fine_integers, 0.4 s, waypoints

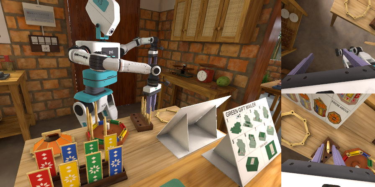R 566 -156 135, 0 0 -100, -19 -98 0, 34. L 350 375 300, 0 0 -100, 0 -100 0, 128. Base. Camera 837 -899 538, -40 85 -35, 90 44 6
56617,-15590,13536,-31243,3062,65,3445,34974,37477,30023,31411,5,6,12800,0,0,0

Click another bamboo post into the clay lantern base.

56634,-15690,13565,-31243,3061,53,222,34976,37478,30022,31413,5,3,12800,-8,-2,0
